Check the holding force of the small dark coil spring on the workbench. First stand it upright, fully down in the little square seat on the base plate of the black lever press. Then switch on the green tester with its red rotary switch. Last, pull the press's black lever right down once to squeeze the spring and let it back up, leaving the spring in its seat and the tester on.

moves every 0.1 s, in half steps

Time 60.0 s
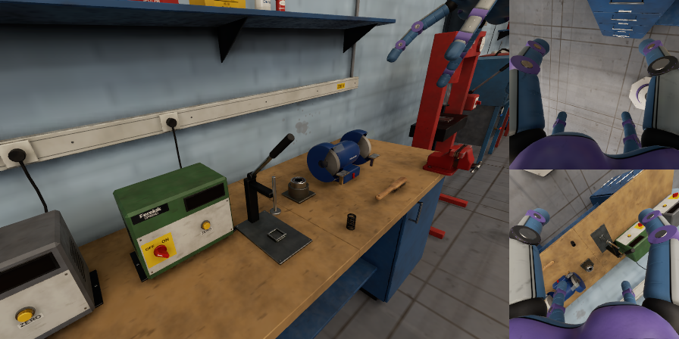C524 R597511386457590494428470563195t500390679i609500679m500609679r391500679 L478553195458591506501494600195t500610679i610500679m500390679r390500679

Rt500501500i499500500m500499500r501500500
R494504501500494500500t500512500i488500500m500488500r512500500
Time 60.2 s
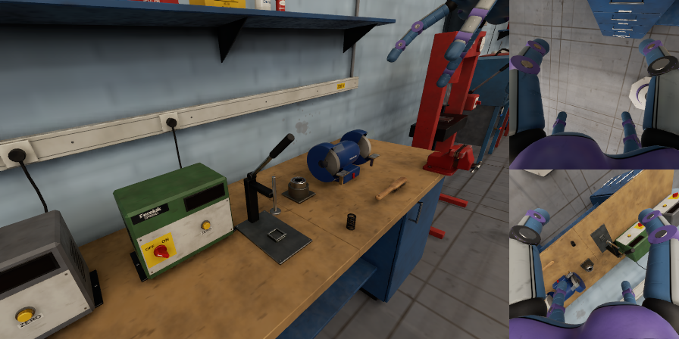C524 R597511386457590494428469562195t500391679i609500679m500609679r391500679 L478553195458591506501494600195t500610679i610500679m500390679r390500679

R487508506501486498500
R474514507503476499500t500511500i489500500m500489500r511500500
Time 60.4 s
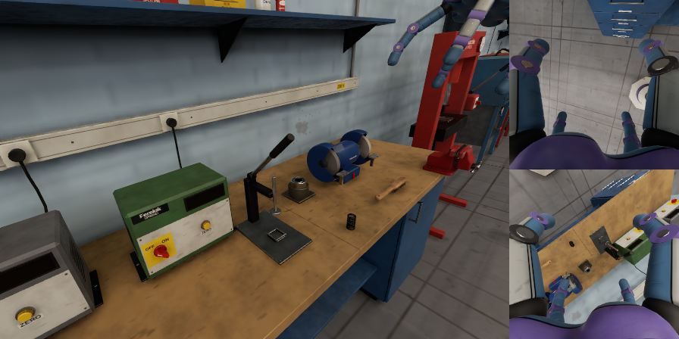C524 R595512386458590492424470557177t500401679i598500679m500598679r402500679 L478553195458591506501494600195t500610679i610500679m500390679r390500679

R461518508503468502500t500506499i490500499m500490499r510500499
R448524509503462507500t500505500i489500500m500489500r511500500
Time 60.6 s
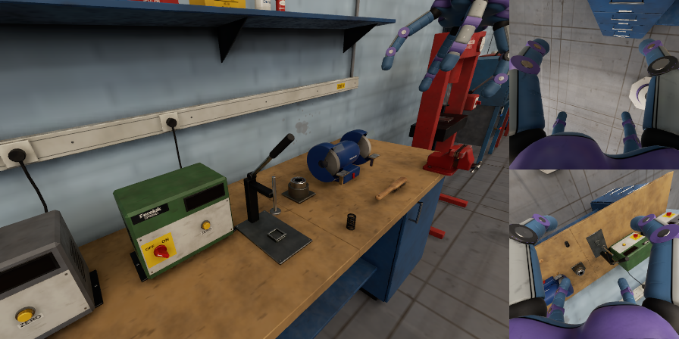C524 R590514387458590487417468547168t500405679i593500679m500593679r407500679 L478553195458591506501494600195t500610679i610500679m500390679r390500679

R437530509503458509500t500505500i489500500m500489500r511500500
R427536505504454512500t500506500i488500500m500488500r512500500
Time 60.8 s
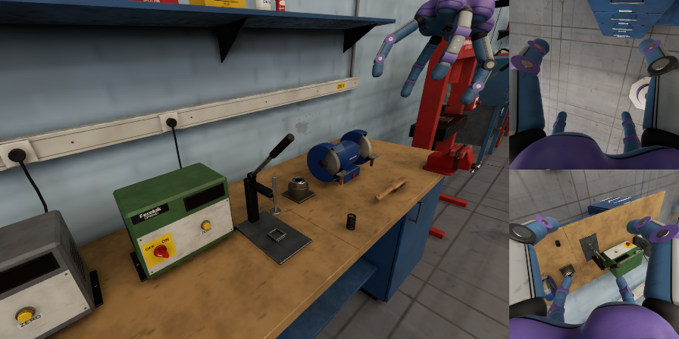C524 R583518388458589482412465532159t500408679i586500679m500586679r414500679 L478553195458591506501494600195t500610679i610500679m500390679r390500679

R421540503506454516500t500508500i489500500m500489500r511500500
R417544503507456522500t500508500i489500500m500489500r511500500
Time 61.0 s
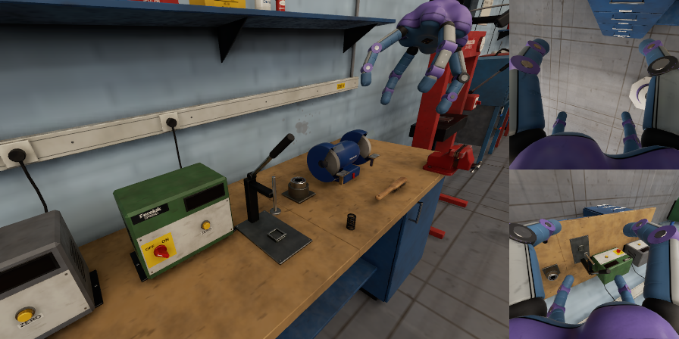C524 R575522388457587476410460516147t500413679i579500679m500579679r421500679 L478553195458591506501494600195t500610679i610500679m500390679r390500679

R414548503507460526500t500509500i488500500m500488500r512500500
R414556503507462529500t500509500i488500500m500488500r512500500
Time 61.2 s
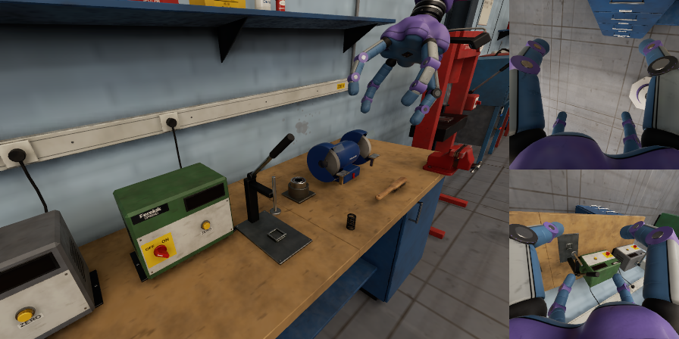C524 R565527388453583471413451502135t500418679i573500679m500573679r427500679 L478553195458591506501494600195t500610679i610500679m500390679r390500679

R414564503510464533500t500509500i488500500m500488500r512500500
R418574504510466535500t500509500i488500500m500488500r512500500
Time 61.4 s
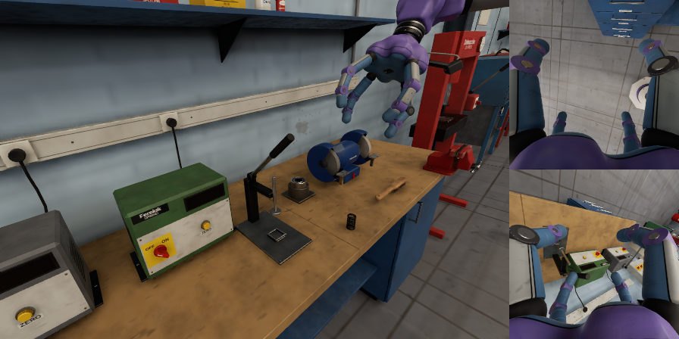C524 R556534388448579467420442488122t500424679i566500679m500566679r434500679 L478553195458591506501494600195t500610679i610500679m500390679r390500679

R422582506514470538500t500509500i488500500m500488500r512500500
R427592509514476540500t500511500i488500500m500488500r512500500
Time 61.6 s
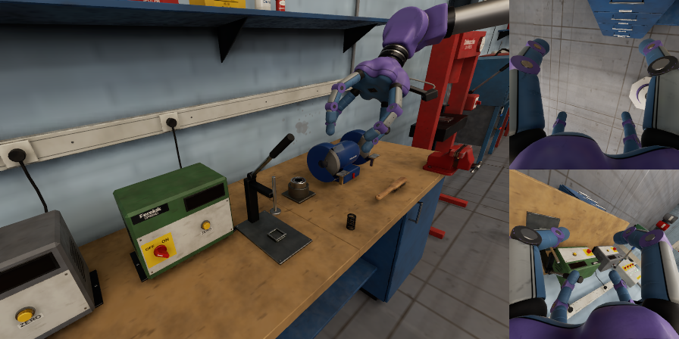C524 R548543388441573465430433477110t500430679i559500679m500559679r441500679 L478553195458591506501494600195t500610679i610500679m500390679r390500679

R432602513518480543500t500512500i488500500m500488500r512500500
R444614513520486542500t500512500i488500500m500488500r512500500
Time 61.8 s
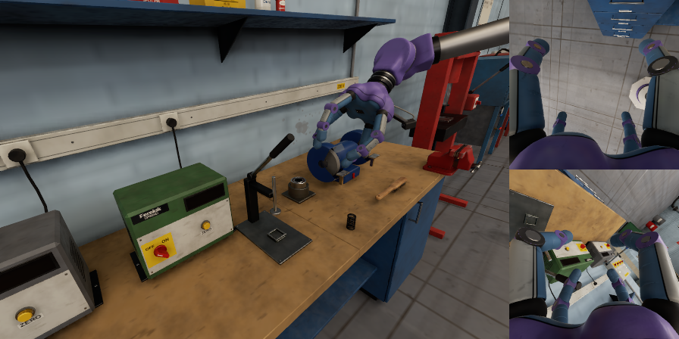C524 R541554390434566464443425468095t500437679i552500679m500552679r448500679 L478553195458591506501494600195t500610679i610500679m500390679r390500679

R454624513523492541500t500512500i494500500m500494500r506500500
R466628511526500541500t500512500i495500500m500494500r505500500
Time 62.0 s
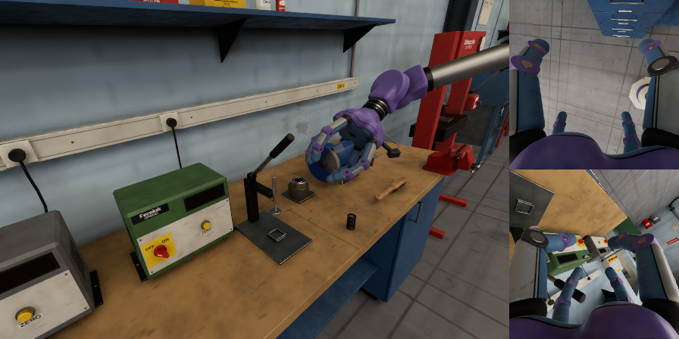C524 R536567391425558468455420460083t500444679i547500679m500547679r453500679 L478553195458591506501494600195t500610679i610500679m500390679r390500679

R476626508527506539500t500512500i497500500m500497500r503500500
R484616502527512535500t500503499i492500498m500492498r508500498
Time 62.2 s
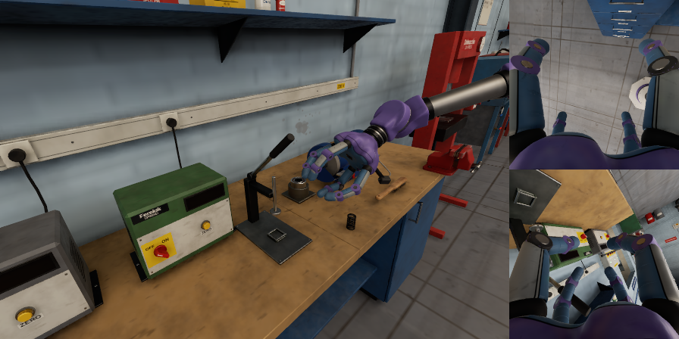C524 R534577392419552473463419455076t500450679i546500679m500546679r454500679 L478553195458591506501494600195t500610679i610500679m500390679r390500679

R491602496528516530500t500512495i478500492m500479492r522500492
R494578491524516525500t500505499i493500498m500493498r507500498
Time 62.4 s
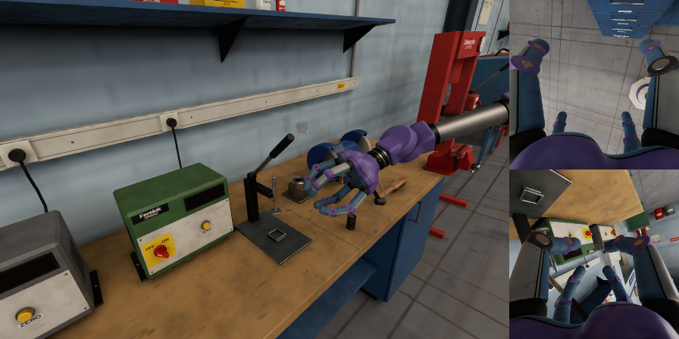C524 R533590392411543484471420447059t500456676i534500675m500534675r466500675 L478553195458591506501494600195t500610679i610500679m500390679r390500679

R495550492518514516500t500514497i486500495m500486495r514500495
R494528494512512510500t500495503i511500504m500511504r489500504
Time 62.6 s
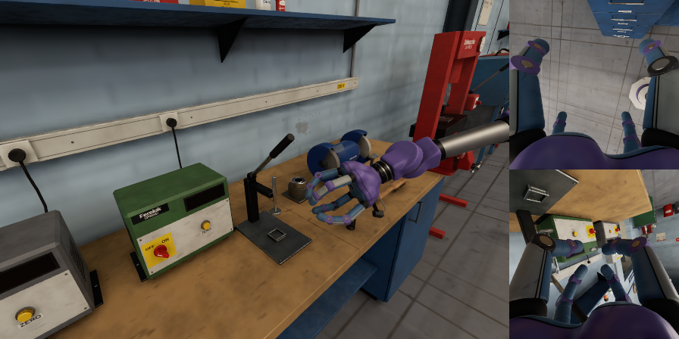C524 R532594392408539491473422444050t500462676i531500675m500531674r469500675 L478553195458591506501494600195t500610679i610500679m500390679r390500679

R496518495511510509500t500496502i512500504m500512504r488500504
R499518494511510509500
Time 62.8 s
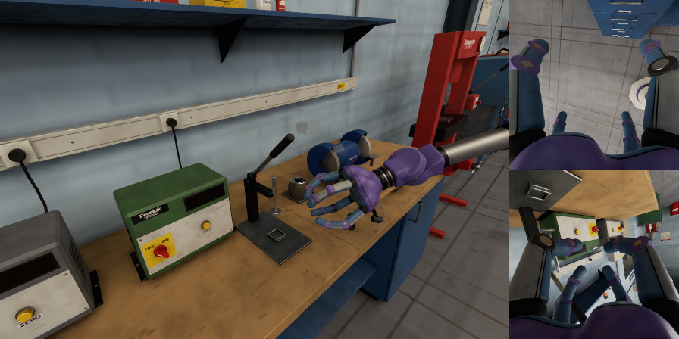C524 R532596392407536495474423441065t500456678i540500678m500541678r459500678 L478553195458591506501494600195t500610679i610500679m500390679r390500679

R502520494509508508500
R502520497508510505500
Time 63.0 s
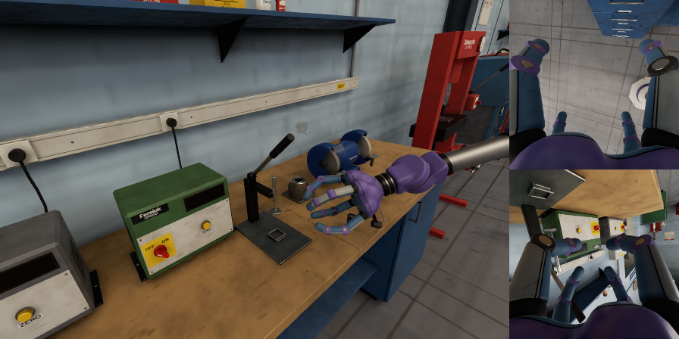C524 R532597391406534498474424440069t500456679i544500679m500544679r456500679 L478553195458591506501494600195t500610679i610500679m500390679r390500679

R503514499507510504500
R501506498506508506500
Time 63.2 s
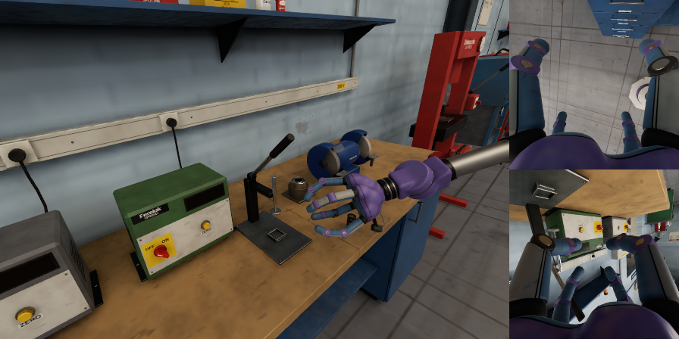C524 R532599391405532504473426439069t500455679i544500679m500544679r456500679 L478553195458591506501494600195t500610679i610500679m500390679r390500679

R501502498507508507500
R502502497507508507500
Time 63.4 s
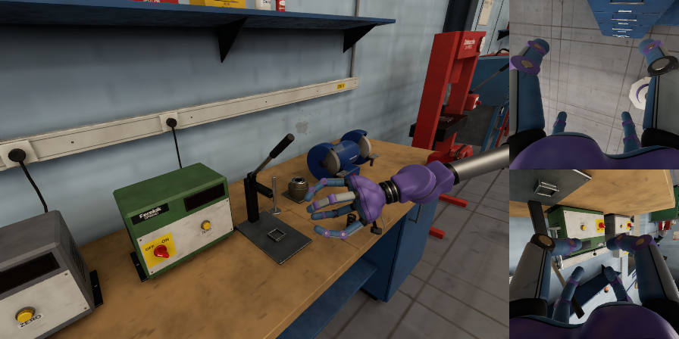C524 R532599391405530506473426438069t500455679i544500679m500544679r456500679 L478553195458591506501494600195t500610679i610500679m500390679r390500679

R504504498507510507500
R504504501507510507500
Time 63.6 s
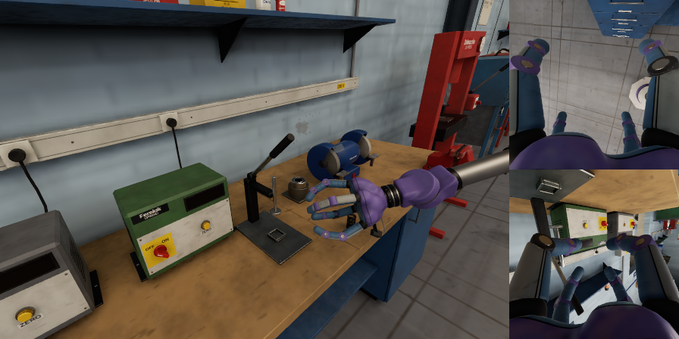C524 R532600391404527510473427437069t500455679i544500679m500544679r456500679 L478553195458591506501494600195t500610679i610500679m500390679r390500679

R504504501507508504500
R506504502510514507500
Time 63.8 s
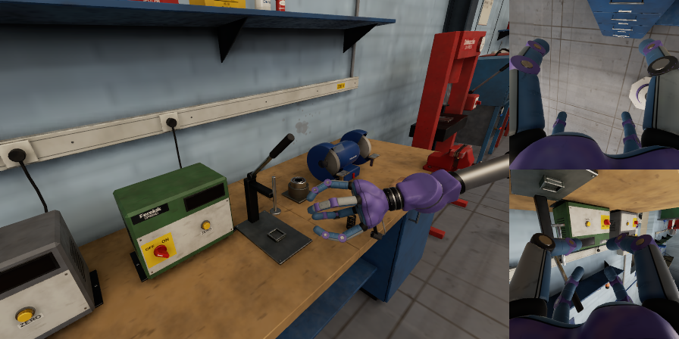C524 R533600391404525514472429436069t500455679i544500679m500544679r456500679 L478553195458591506501494600195t500610679i610500679m500390679r390500679

R511500505515526510500
R520496510520534510500
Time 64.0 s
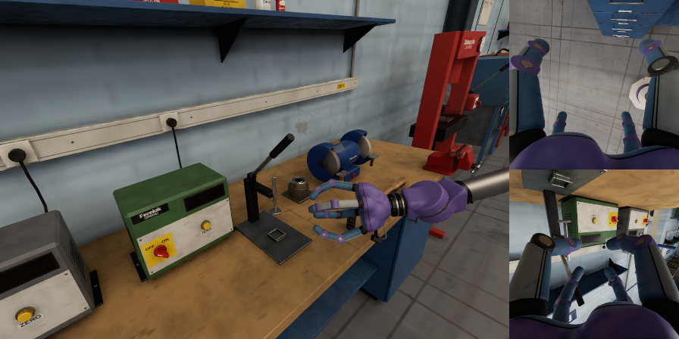C524 R534600393406519527468432434069t500455679i544500679m500544679r456500679 L478553195458591506501494600195t500610679i610500679m500390679r390500679

R528492519522538507500
R537488527522542503500
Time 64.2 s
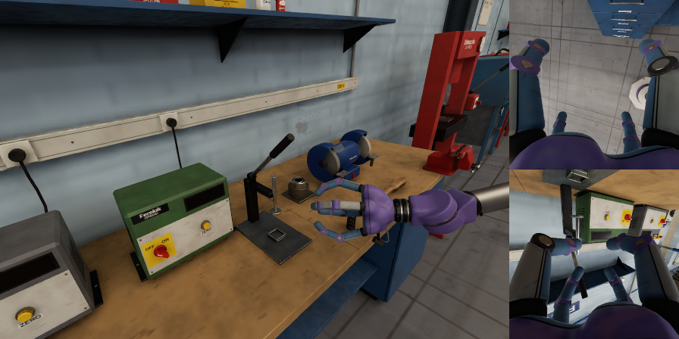C524 R538598395410514541460437434069t500455679i544500679m500544679r456500679 L477553195458591506501494600195t500610679i610500679m500390679r390500679

R546488532521544497500
R551494538517544492500
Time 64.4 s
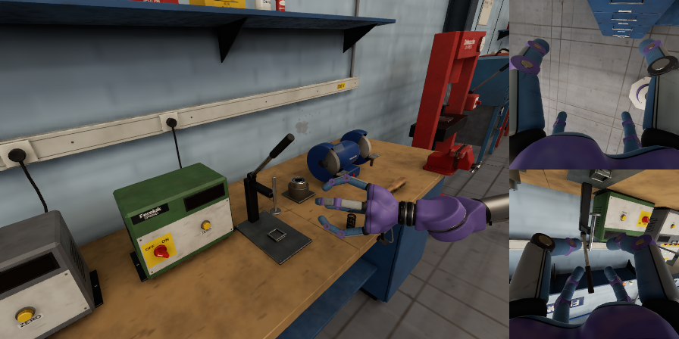C524 R542597398416513552451441436069t500455679i544500679m500544679r456500679 L478553195458591506501494600195t500610679i610500679m500390679r390500679

R556502542515544484500
R558508543512542474500
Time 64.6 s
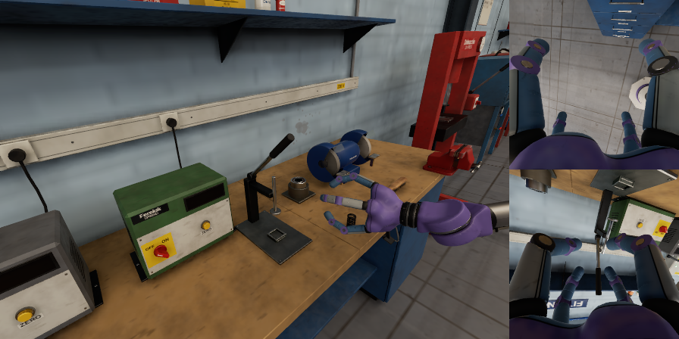C524 R548598403426514566438447441069t500455679i544500679m500544679r456500679 L478553195458591506501494600195t500610679i610500679m500390679r390500679

R555516541508536469500
R553524539504532464500
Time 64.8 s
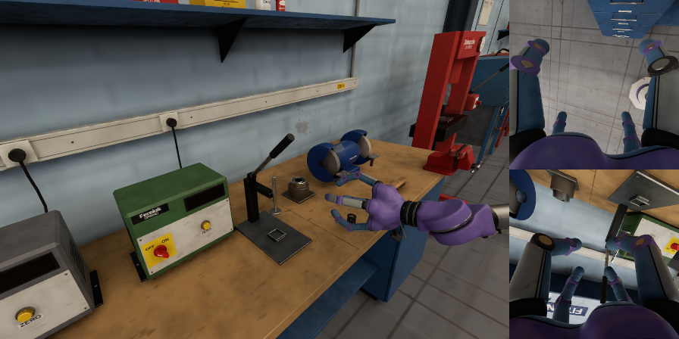C524 R556600409440521577423459451069t500455679i544500679m500544679r456500679 L478553195458591506501494600195t500610679i610500679m500390679r390500679

R551528536500526460500
R544530531498520456500
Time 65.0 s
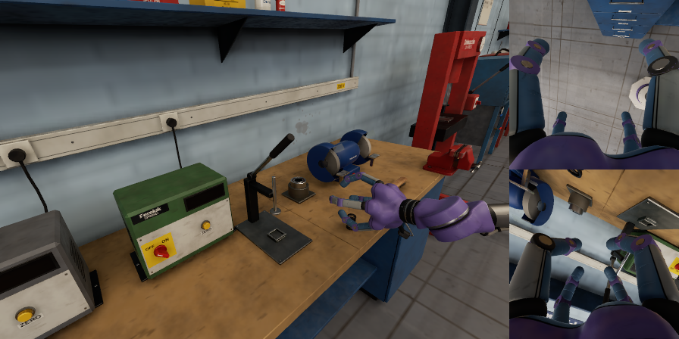C524 R561604413450529582414472457069t500455679i544500679m500544679r456500679 L478553195458591506501494600195t500610679i610500679m500390679r390500679

R539532528495514453500
R537534524491510451500
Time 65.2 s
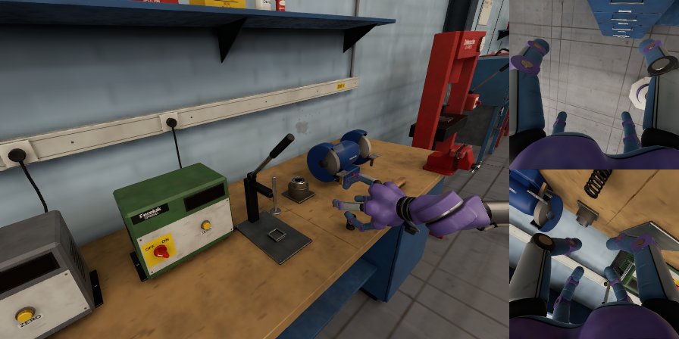C524 R565607415457536583410483461069t500455679i544500679m500544679r456500679 L478553195458591506501494600195t500610679i610500679m500390679r390500679

R533532522489504452500
R528530519487500454500
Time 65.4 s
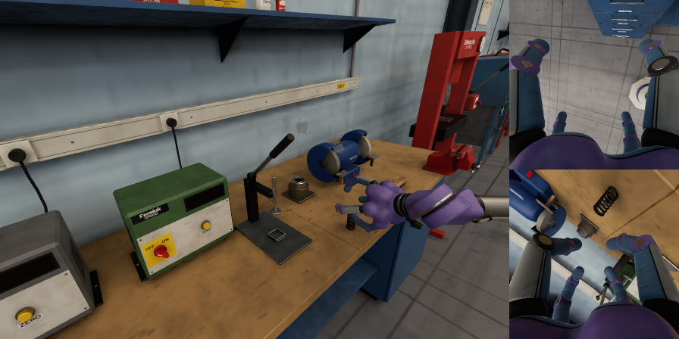C524 R569611417466546582407498462069t500455679i544500679m500544679r456500679 L478553195458591506501494600195t500610679i610500679m500390679r390500679

R523528515485496454500
R521526511484492456500
